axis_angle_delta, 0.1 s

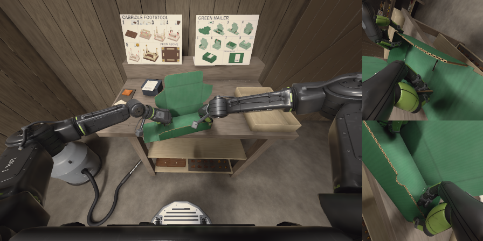R 524 -141 917, 11 -34 -93, 88 47 -7, 26, tips 17 27 124, 23 66 125, 7 70 125, -10 42 57, -22 41 52. L 541 84 879, 44 -2 -90, 3 100 0, 0, tips 14 -33 124, 22 -44 123, 5 -46 122, -10 -44 55, -22 -42 51. Base. Head 0 49. Camera 98 0 1409, 66 0 -75, 0 -100 0

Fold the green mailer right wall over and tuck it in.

right position: 0.1 -0.2 -0.3; rotation: 0.75 0.60 -0.29 1.0; gripper: 2.5; thumb: -0.1 0.1 0.0; index: 0.0 0.1 0.0; middle: 0.0 -0.2 0.0; ring: 0.0 -0.1 0.3; little: 0.1 -0.1 0.1
left position: -0.2 0.3 -1.3; rotation: 0.23 0.95 -0.19 1.2; thumb: 0.7 -4.1 -2.2; index: -0.5 1.5 -0.9; middle: -0.1 1.2 -0.8; ring: 0.0 0.0 0.1; little: 0.1 0.1 0.0
base: 0.0 0.0 0.0
head: 0.1 -0.1
